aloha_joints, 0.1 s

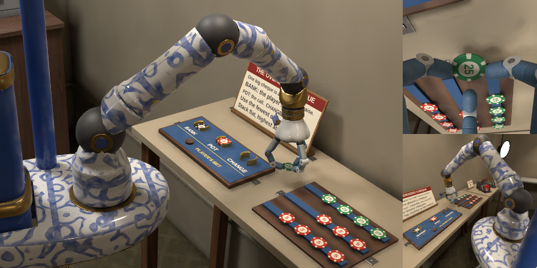R joints 8 43 24 90 -34 56 56, 578 28 45, 2 -20 -98, 91 -41 10, 37, tips 0 -30 133, 23 14 133, -19 11 131. Torso joints 531. Base. Camera -102 -1145 912, 29 82 -50, 95 -30 5
[0.133, 0.753, 0.416, 1.564, -0.594, 0.972, 0.979, 0.26, 0.000, -0.030, 0.133, 0.023, 0.014, 0.133, -0.019, 0.011, 0.131, 0.531, 0.000, 0.000, 0.000]

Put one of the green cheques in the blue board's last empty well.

[0.070, 0.697, 0.437, 1.675, -0.597, 0.935, 1.019, 0.23, 0.000, -0.028, 0.132, 0.021, 0.012, 0.132, -0.019, 0.011, 0.131, 0.531, 0.000, 0.000, 0.000]
